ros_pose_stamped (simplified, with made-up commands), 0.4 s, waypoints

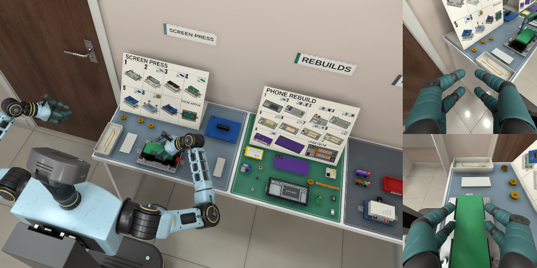R 475 -115 78, 0 77 -64, 100 0 0, 49, tips 19 -33 131, 19 32 131, -19 35 131, -19 -35 131. L 478 314 169, 54 -54 -64, -71 -71 1, 15, tips 19 16 131, 19 -16 131, -19 -16 131, -19 16 131. Base. Camera -231 -473 1399, 53 12 -84, 27 -96 3
right_pose: {position: {x: 0.4750, y: -0.1148, z: 0.0779}, orientation: {x: -0.643, y: -0.639, z: -0.299, w: 0.299}}
right_gripper: {position: 0.0491}
right_thumb: {thumb_x: 0.0186, thumb_y: -0.0328, thumb_z: 0.1306}
right_index: {index_x: 0.0186, index_y: 0.0325, index_z: 0.1306}
right_middle: {middle_x: -0.0186, middle_y: 0.0349, middle_z: 0.1312}
right_ring: {ring_x: -0.0186, ring_y: -0.0345, ring_z: 0.1311}
left_pose: {position: {x: 0.4784, y: 0.3140, z: 0.1691}, orientation: {x: 0.838, y: -0.346, z: 0.389, w: 0.164}}
left_gripper: {position: 0.0153}
left_thumb: {thumb_x: 0.0186, thumb_y: 0.0158, thumb_z: 0.1313}
left_index: {index_x: 0.0186, index_y: -0.0157, index_z: 0.1311}
left_middle: {middle_x: -0.0186, middle_y: -0.0159, middle_z: 0.1313}
left_ring: {ring_x: -0.0186, ring_y: 0.0158, ring_z: 0.1311}
base: {forward: 0.0000, left: 0.0000, turn_left: 0.000}

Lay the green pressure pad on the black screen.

right_pose: {position: {x: 0.4744, y: -0.1153, z: 0.0553}, orientation: {x: -0.638, y: -0.642, z: -0.301, w: 0.299}}
right_thumb: {thumb_x: 0.0186, thumb_y: -0.0329, thumb_z: 0.1306}
right_index: {index_x: 0.0186, index_y: 0.0328, index_z: 0.1307}
right_middle: {middle_x: -0.0186, middle_y: 0.0217, middle_z: 0.1291}
right_ring: {ring_x: -0.0186, ring_y: -0.0216, ring_z: 0.1292}
left_pose: {position: {x: 0.4782, y: 0.3139, z: 0.1693}, orientation: {x: 0.838, y: -0.346, z: 0.390, w: 0.164}}
left_gripper: {position: 0.0152}
left_thumb: {thumb_x: 0.0186, thumb_y: 0.0159, thumb_z: 0.1314}
left_index: {index_x: 0.0186, index_y: -0.0156, index_z: 0.1314}
left_middle: {middle_x: -0.0186, middle_y: -0.0158, middle_z: 0.1314}
left_ring: {ring_x: -0.0186, ring_y: 0.0160, ring_z: 0.1315}
base: {forward: 0.0000, left: -0.0002, turn_left: 0.000}
